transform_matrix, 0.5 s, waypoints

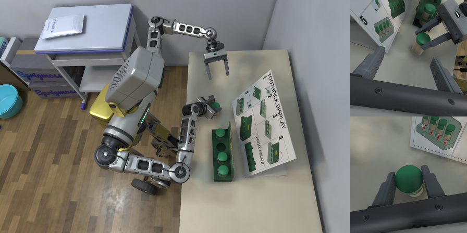R 352 259 75, 38 66 -65, 86 -50 0, 44. L 321 385 165, 46 -68 -58, -83 -56 0, 81. Base. Camera 516 -357 1172, -27 39 -88, 91 39 -11
right matrix: 0.323 0.865 0.385 0.352 0.559 -0.502 0.659 0.259 0.763 0.002 -0.646 0.075; gripper: 0.044
left matrix: 0.321 -0.829 0.458 0.321 -0.480 -0.559 -0.676 0.385 0.817 -0.003 -0.577 0.165; gripper: 0.081
base: 0.000 0.000 0.000

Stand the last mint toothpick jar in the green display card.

right matrix: 0.367 0.821 0.437 0.353 0.531 -0.571 0.626 0.255 0.764 0.002 -0.645 0.121; gripper: 0.034
